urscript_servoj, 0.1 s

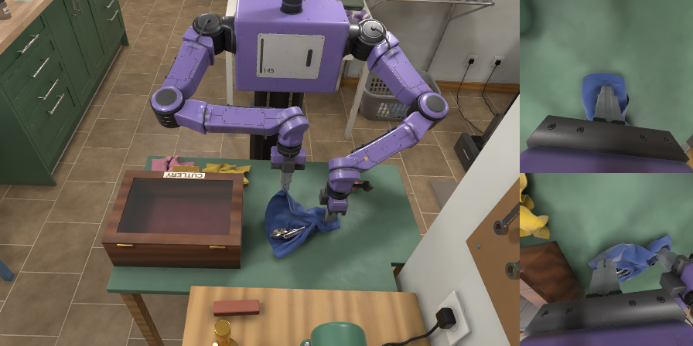R joints 72 24 95 108 -79 -112 120, 437 -7 110, 17 0 -98, 0 100 0, 2. L joints 64 39 96 97 -81 -99 -2, 490 137 23, 0 0 -100, 100 -1 0, 0. Torso joints 833. Base. Camera 1150 -117 931, -68 3 -73, 0 100 4
servoj([1.2651, 0.4141, 1.6558, 1.8922, -1.3835, -1.9566, 2.0937]) # right
rq_move(250) # right
servoj([1.1242, 0.6736, 1.6797, 1.6875, -1.4095, -1.7303, -0.0293]) # left
rq_move(255) # left
set_torso([0.833])
set_base([0.000, 0.000, 0.0000])

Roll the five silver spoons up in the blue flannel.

rq_move(255) # right
servoj([1.1301, 0.6760, 1.6800, 1.6923, -1.4020, -1.7357, -0.0255]) # left
rq_move(214) # left
set_base([0.000, 0.000, 0.0006])
